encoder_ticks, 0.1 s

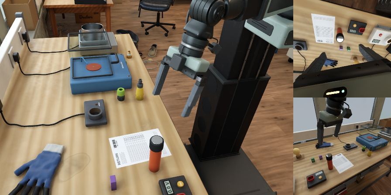R joints 66 64 0 -71 0, 322 -609 292, 13 -30 -95, 91 41 0, 110. Torso joints 915. Camera 810 -823 698, -77 22 -60, 25 97 5
2799,64,2048,1240,2045,110,915

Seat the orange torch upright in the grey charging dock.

2799,64,2048,1240,2045,110,887
